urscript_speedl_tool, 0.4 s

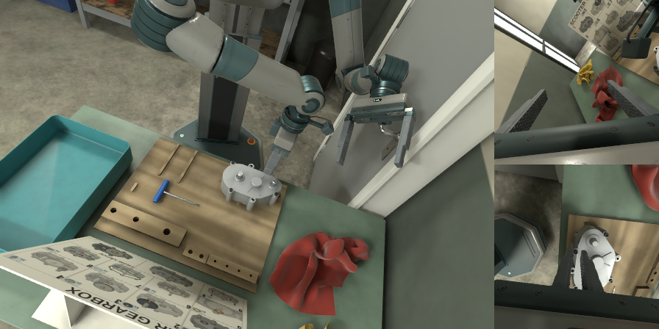R 188 670 496, -10 99 -9, -35 -12 -93, 17. L 375 489 414, -28 36 -89, -57 68 46, 128. Base. Camera 757, 14 79 59, 98 -18 0

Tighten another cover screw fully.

speedl(in_tool([0.001, -0.001, 0.010, 0.00, 0.00, 0.00]), a=5) # right
rq_move(222) # right
speedl(in_tool([0.000, 0.000, 0.000, 0.00, 0.00, 0.00]), a=5) # left
rq_move(0) # left
set_base([0.000, 0.000, 0.000])
